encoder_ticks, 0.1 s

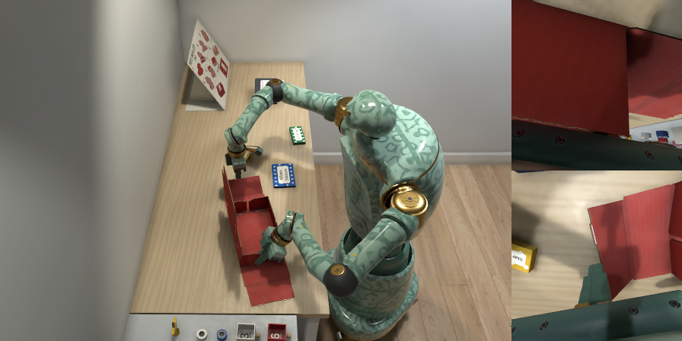R joints 103 50 -94 100 120 -103 84, 536 -260 64, 0 -1 -100, 2 100 -1, 0. L joints 97 35 -104 119 66 -91 120, 546 121 24, 58 -1 -82, 2 100 0, 2. Torso joints 208. Base. Camera 745 1022 1389, -15 -69 -71, -97 23 -2
3218,2615,978,3191,3413,873,3003,0,3157,2450,860,3398,2804,1014,3417,2,208,0,0,2048

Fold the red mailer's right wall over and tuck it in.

3209,2619,981,3190,3405,884,2993,0,3150,2449,856,3396,2791,1020,3414,0,208,0,0,2048
